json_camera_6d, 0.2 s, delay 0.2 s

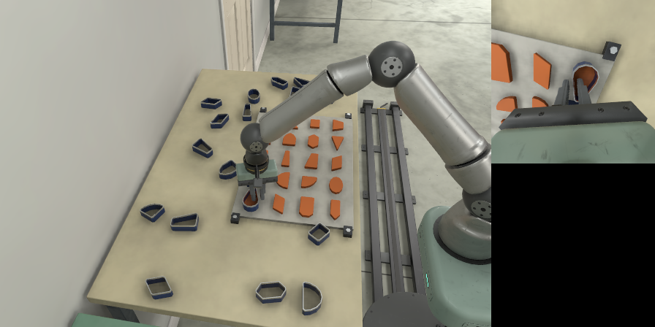R 36 95 1171, 5 72 69, -99 12 -5, 15. Base. Camera 915, -5 -72 -69
{"arm": {"position": [0.036, 0.095, 1.171], "rotation": [0.117, 0.682, -0.722, -0.992, 0.118, -0.050], "gripper": 0.015}, "base": [0.000, 0.000, 0.000]}

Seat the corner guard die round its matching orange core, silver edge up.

{"arm": {"position": [0.023, 0.071, 1.147], "rotation": [0.145, 0.695, -0.705, -0.989, 0.120, -0.084], "gripper": 0.015}, "base": [0.000, 0.000, 0.000]}
